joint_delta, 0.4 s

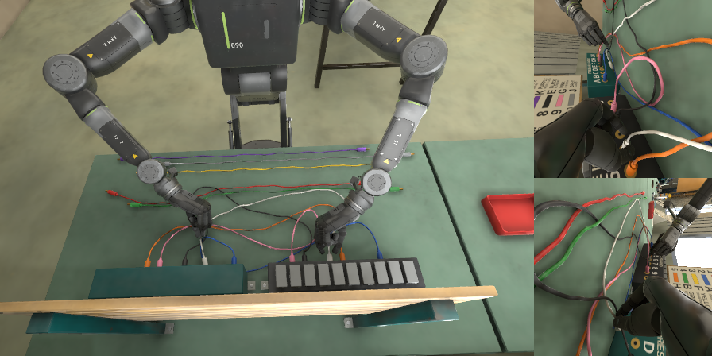R joints 84 48 -118 93 6 0 18, 561 -176 38, 72 2 -69, -1 100 1, 0, tips 15 40 126, 17 52 126, 7 44 73, -10 40 66, -21 39 59. L joints 91 38 -126 73 13 15 20, 635 187 61, 72 -4 -69, 4 100 -2, 9, tips 15 -30 124, 15 -64 126, 7 -43 74, -9 -41 66, -21 -39 59. Torso joints 326. Base. Camera 832 32 809, -50 -1 -87, 4 100 -3

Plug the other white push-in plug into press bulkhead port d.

R500500500500500500500501t501517494i503485494m500500494r500500495l501500496 L500500500500500500500501t500501500i500500500m500500500r500500500l500500500 B500500500
